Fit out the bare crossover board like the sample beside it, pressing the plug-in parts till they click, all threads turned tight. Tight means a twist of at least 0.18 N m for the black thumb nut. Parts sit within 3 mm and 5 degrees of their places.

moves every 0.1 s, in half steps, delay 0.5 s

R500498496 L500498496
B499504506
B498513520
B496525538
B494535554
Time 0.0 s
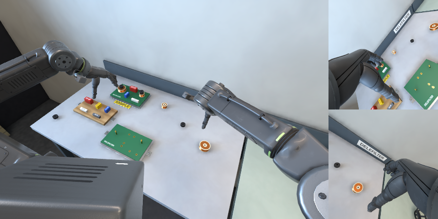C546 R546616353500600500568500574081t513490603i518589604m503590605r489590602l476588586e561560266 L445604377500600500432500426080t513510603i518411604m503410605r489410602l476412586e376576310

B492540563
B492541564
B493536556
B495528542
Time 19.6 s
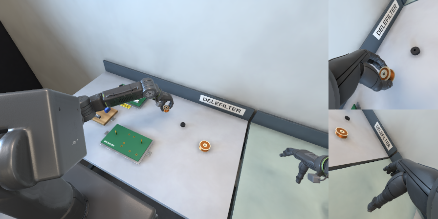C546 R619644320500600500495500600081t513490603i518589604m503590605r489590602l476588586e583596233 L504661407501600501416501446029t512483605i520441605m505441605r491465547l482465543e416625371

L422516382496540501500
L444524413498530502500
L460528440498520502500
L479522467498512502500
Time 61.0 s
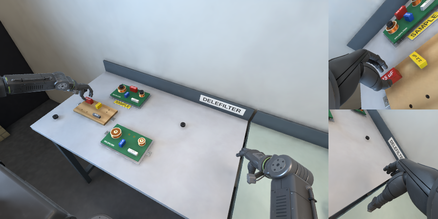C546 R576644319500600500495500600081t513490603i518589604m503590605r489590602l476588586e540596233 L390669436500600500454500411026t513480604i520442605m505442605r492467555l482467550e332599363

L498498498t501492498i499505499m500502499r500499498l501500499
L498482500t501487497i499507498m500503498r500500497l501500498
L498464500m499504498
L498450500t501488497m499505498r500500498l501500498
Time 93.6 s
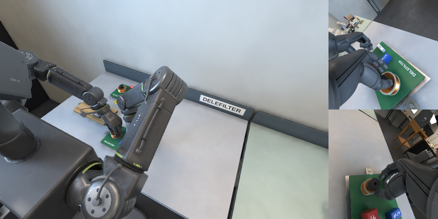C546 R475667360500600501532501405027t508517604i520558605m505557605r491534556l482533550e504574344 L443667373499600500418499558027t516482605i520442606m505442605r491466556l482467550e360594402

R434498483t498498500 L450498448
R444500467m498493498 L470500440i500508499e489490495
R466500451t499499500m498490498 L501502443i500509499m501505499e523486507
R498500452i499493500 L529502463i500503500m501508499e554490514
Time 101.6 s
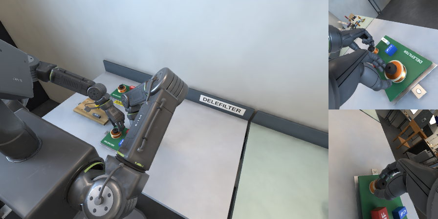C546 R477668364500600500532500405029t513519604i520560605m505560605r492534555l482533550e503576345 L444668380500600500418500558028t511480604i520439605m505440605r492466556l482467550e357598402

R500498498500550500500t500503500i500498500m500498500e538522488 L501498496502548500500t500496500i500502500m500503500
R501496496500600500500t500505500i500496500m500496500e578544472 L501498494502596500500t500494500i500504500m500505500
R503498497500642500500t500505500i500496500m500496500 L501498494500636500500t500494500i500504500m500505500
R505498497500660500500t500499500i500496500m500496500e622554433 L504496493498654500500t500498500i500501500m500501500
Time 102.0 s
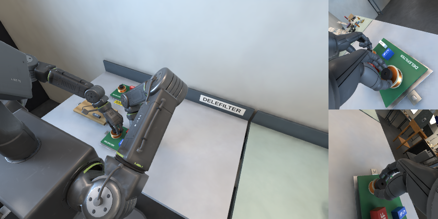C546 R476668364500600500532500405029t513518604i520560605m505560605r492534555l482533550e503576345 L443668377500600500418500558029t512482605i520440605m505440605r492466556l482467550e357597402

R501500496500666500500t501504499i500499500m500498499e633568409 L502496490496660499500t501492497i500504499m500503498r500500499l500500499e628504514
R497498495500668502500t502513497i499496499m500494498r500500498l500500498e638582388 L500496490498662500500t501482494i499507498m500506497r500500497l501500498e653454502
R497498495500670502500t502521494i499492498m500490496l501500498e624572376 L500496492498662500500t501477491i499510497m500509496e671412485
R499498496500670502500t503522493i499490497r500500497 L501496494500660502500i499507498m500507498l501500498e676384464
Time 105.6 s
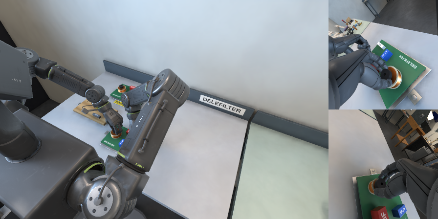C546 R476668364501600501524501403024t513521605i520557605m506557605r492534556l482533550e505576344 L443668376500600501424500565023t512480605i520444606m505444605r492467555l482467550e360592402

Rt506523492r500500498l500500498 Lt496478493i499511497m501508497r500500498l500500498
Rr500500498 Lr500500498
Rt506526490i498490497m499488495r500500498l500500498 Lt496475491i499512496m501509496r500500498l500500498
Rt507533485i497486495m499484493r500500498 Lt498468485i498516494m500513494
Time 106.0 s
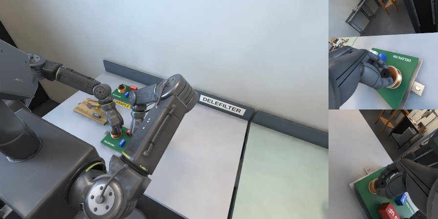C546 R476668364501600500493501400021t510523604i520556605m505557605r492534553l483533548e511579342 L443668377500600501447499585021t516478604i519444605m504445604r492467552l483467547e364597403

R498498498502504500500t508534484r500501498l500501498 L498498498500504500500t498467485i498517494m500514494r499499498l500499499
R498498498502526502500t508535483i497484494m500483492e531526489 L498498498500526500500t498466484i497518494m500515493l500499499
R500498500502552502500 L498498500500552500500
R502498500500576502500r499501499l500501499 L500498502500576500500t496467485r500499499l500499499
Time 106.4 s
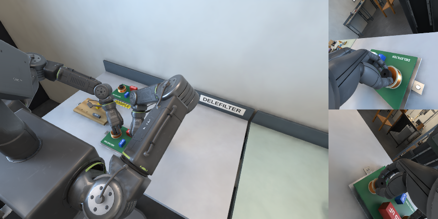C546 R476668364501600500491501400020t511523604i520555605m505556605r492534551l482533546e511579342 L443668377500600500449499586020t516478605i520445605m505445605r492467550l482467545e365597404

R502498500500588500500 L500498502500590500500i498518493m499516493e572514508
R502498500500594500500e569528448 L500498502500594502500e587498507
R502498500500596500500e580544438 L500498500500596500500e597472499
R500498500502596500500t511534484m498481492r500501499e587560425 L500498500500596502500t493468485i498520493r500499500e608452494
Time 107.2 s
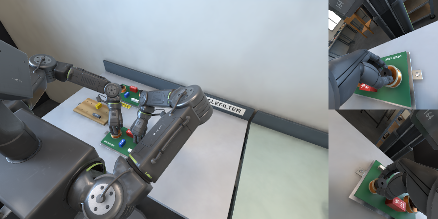C546 R477668364501600501449501414019t509524604i520555605m506557605r491535548l482535543e521583336 L443668377500600501491499600018t518475604i519444606m503446605r492465547l482465543e374600405

R495494503t502499500i500501500m500499500 Lt498501500i501500500m500499500e513484495
R494492501t502498500i499502500m499500499 L492492498t497502500i500499500m500498500
R492488500t502498500i499502500m499501499 L493488496t496503501i500499500m500497500
R492482498t502498500i499502500m500501499 L493482496t497503501i499499500m500497500
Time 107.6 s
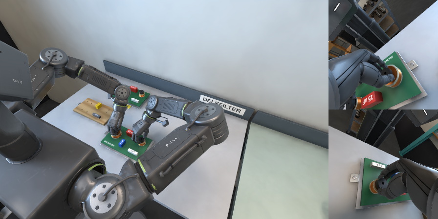C546 R477668364501600500413501450018t506526603i520555605m506558606r491536547l482535543e533590326 L443668377500600500541500591016t522474604i519443606m503448604r492464547l482465543e389592404

R494478499t502494500i500505500m500504500r500499501l500500501 L495478497t497506500i500496500m500495500r500501501l500500501
R497482497500500500500t504489500i500509500m500507500r500499504l500500502 L497480495t494510500i500493499m501489500r500502503l500501503
Rt504492501i500507500m499504500r500499503l500499503 L499488496t494508500i501495499m502492500r500501505l500501502
Rt504496501i500502500r500499506l501498505 Lt494504500r500501505l500502504
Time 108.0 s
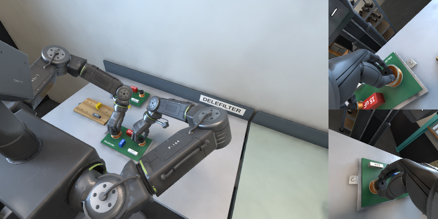C546 R477667364500600500411500455022t506524604i521557605m506560606r491536547l482535543e535592323 L444668377500600500546500589019t524476604i519441606m502447605r492464547l482465543e393589402

Rl500499503 Lt496501500i501500500m502499500r500500503l500500503
Rm500499500l500500503 Lr500500502
R498498498r500500502l500500501 Lr500500502l500500501
R500496498r500500502l501499502 L498498498l501501502
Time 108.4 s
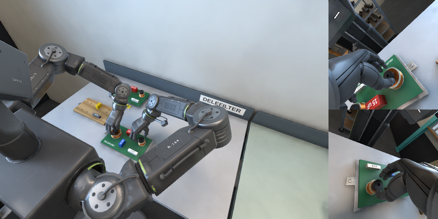C546 R476665364501600501411501455036t509516604i520564605m506565605r491535549l482535544e535590323 L443664376500600500547500588034t518484604i519436606m503438605r492466549l482466544e392587402

R505486497500504500500l501500501 L494486501502492500500r500500502l501501502
R512472494500508500500 L490472506500484500500
R525450491500518500500l500500501e519474461 L480454514500464500500
R542432485500530500500e531474435 L470442522500446498500
R562418481500542500500e543480407 L456432531500424498500e384464494
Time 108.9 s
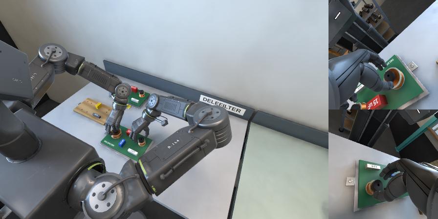C546 R476664364500600501411501455038t512514605i520564605m505565605r492534554l482533548e535590322 L443664376500600500547500588038t513486605i520435605m505435605r492466554l482466548e392587402

R579408475500552500500e546482385 L448426540500408500500e362462485
R584410474500556500500e540484384 L443422545500396500500e345478477
R581418477498554502500e530484392 L440424546498392500500e339502470
R564436480498544502500e519488416 L446434541498400500500e350518464
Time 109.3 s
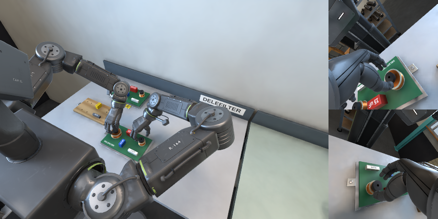C546 R478661363500600501409501458038t512514605i520564605m505565605r492534556l482533550e536588320 L442661377500600500540500592038t513486605i520435605m505435605r492466555l482467550e388585402

R548452486498534500500 L450444538498412500500
R531470491 L461458528500432500500
R515484495500510500500 L472468522500450500500
R507494495500504500500 L483482511500470500500
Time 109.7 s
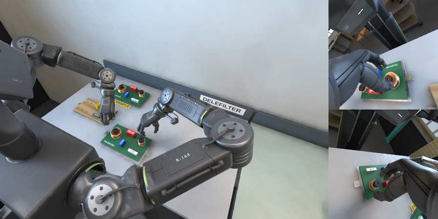C546 R487650361501600501403501478038t512514605i520564605m505565605r492534556l482533550e543585304 L436652382500600501504499600038t513486605i520435605m505435605r492466556l482467550e369579401

L492490506500484500500
L496496501
hold
hold
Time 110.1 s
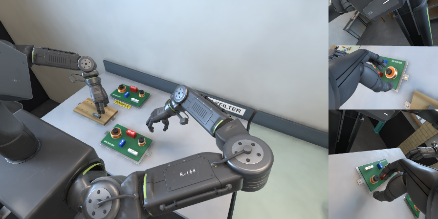C546 R497639358500600500400500502038t512514605i520564605m505565605r492534556l482533550e545583292 L427641389500600500450500586038t513486605i520435605m505435605r492466556l482467550e347582395

hold
hold
R498500500
hold
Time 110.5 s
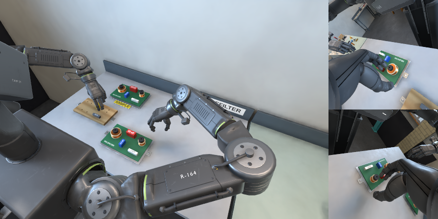C546 R498639358500600500400500504038t512514605i520564605m505565605r492534556l482533550e546583291 L425639391500600500439500579038t513486605i520435605m505435605r492466556l482467550e342582393

hold
hold
hold
hold
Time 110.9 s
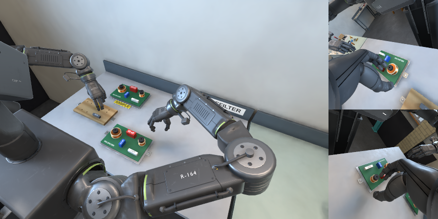C546 R498639358500600500400500504038t512514605i520564605m505565605r492534556l482533550e546583291 L425639391500600500438500579038t513486605i520435605m505435605r492466556l482467550e342582393

hold
hold
hold
hold
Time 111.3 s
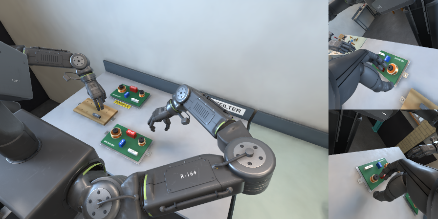C546 R498639358500600500400500504038t512514605i520564605m505565605r492534556l482533550e546583291 L425639391500600500439500579038t513486605i520435605m505435605r492466556l482467550e342582393

done
